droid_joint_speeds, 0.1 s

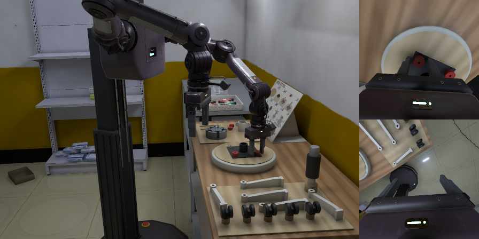R joints -43 126 31 112 -64 17 139, 443 -321 337, 0 0 -100, 0 -100 0, 110. L joints 70 20 -110 55 -57 -1 -95, 542 178 65, 0 0 -100, -67 -74 0, 44. Torso joints 849. Base. Camera 798 -1302 693, -38 88 -30, 92 39 -3

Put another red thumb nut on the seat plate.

[0.00, 0.00, 0.00, 0.00, 0.00, 0.00, 0.00, 0.00, 0.11, 0.12, 0.04, 0.22, -0.11, -0.04, 0.07, 0.60, 0.002, 0.000, 0.000, 0.00]
